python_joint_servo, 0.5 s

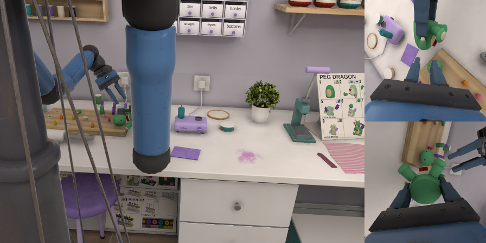R joints -20 -1 100 21 -45 55, 557 23 111, 67 52 -53, 31 46 83, 72. L joints 3 29 77 35 -104 47, 608 119 150, 2 -56 -83, -65 63 -43, 29. Torso joints 676. Base. Camera -530 -437 626, 88 21 -42, 25 -97 4
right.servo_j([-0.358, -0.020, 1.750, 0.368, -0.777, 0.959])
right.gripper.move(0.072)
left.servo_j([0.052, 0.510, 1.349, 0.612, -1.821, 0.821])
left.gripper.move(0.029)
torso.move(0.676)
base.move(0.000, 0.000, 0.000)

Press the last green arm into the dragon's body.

right.servo_j([-0.324, -0.015, 1.740, 0.489, -0.771, 1.505])
right.gripper.move(0.062)
left.servo_j([0.137, 0.527, 1.318, 0.393, -1.748, 0.493])
left.gripper.move(0.032)
base.move(0.000, 0.000, -0.001)
